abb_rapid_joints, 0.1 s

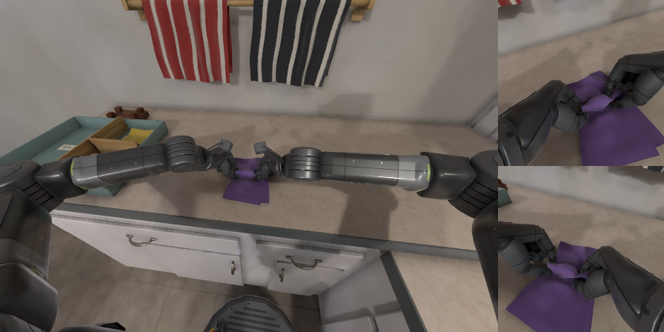R joints 93 29 -99 112 47 -55 107, 474 40 13, -1 49 -87, 100 3 0, 1, tips 17 35 123, 16 59 124, 6 44 70, -9 40 64, -21 39 57. L joints 80 54 -83 121 53 -58 85, 470 113 12, 1 -44 -90, -100 -3 1, 0, tips 17 -38 121, 17 -55 122, 6 -43 71, -10 -40 63, -21 -39 57. Torso joints 302. Base. Head 8 42. Camera 90 12 431, 71 10 -69, 14 -99 0
T_ROB_R: MoveAbsJ [93.0,29.4,-98.7,112.0,47.2,-55.0,106.5], vmax, fine, tool0;
T_ROB_R: g_MoveTo 1.1;
T_ROB_R: Set_thumb [16.7,35.2,122.9];
T_ROB_R: Set_index [15.9,58.9,123.8];
T_ROB_R: Set_middle [6.4,43.7,70.4];
T_ROB_R: Set_ring [-9.4,40.4,63.9];
T_ROB_R: Set_little [-21.3,39.5,57.3];
T_ROB_L: MoveAbsJ [80.2,54.1,-82.6,120.8,53.4,-58.2,85.1], vmax, fine, tool0;
T_ROB_L: g_MoveTo 0.0;
T_ROB_L: Set_thumb [17.4,-38.5,121.0];
T_ROB_L: Set_index [16.9,-54.6,121.8];
T_ROB_L: Set_middle [6.2,-42.9,71.0];
T_ROB_L: Set_ring [-9.8,-40.0,63.3];
T_ROB_L: Set_little [-21.2,-39.3,56.7];
Set_torso [301.5];
Set_base [0.0,0.0,0.0];
Set_head [8.0,41.9];

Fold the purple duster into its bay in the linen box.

T_ROB_R: MoveAbsJ [92.8,29.3,-98.9,111.8,47.2,-55.0,106.4], vmax, fine, tool0;
T_ROB_R: g_MoveTo 15.9;
T_ROB_R: Set_thumb [14.2,24.2,124.9];
T_ROB_R: Set_index [14.4,68.5,125.9];
T_ROB_R: Set_middle [5.8,44.0,72.9];
T_ROB_R: Set_ring [-10.4,40.4,65.8];
T_ROB_R: Set_little [-21.3,39.0,59.5];
T_ROB_L: MoveAbsJ [80.0,53.9,-82.8,120.6,53.1,-58.2,85.1], vmax, fine, tool0;
T_ROB_L: Set_thumb [16.4,-45.2,119.7];
T_ROB_L: Set_index [17.4,-49.3,120.4];
T_ROB_L: Set_middle [6.2,-43.0,68.1];
T_ROB_L: Set_ring [-9.9,-40.0,61.3];
T_ROB_L: Set_little [-20.3,-40.3,54.8];
Set_base [0.0,0.1,0.0];
